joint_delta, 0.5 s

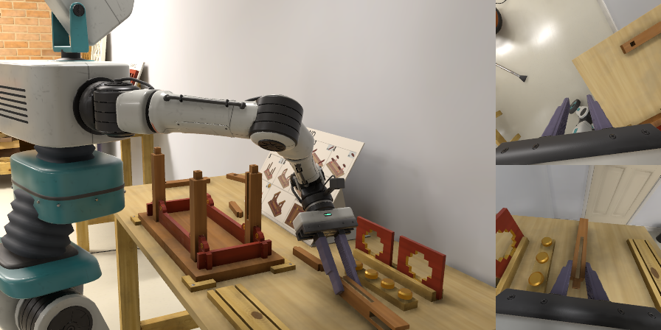R joints 90 64 -122 93 -117 96 -31, 360 -572 28, -28 -65 -71, -92 39 0, 30. L joints 102 95 -94 125 -86 97 -100, 310 420 159, 0 0 -100, 77 -64 0, 43. Torso joints 337. Base. Camera -432 -1102 494, 68 70 -22, 72 -69 1

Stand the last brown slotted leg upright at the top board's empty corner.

R584519576574507568609470 L500501500500500500500500 B500500500
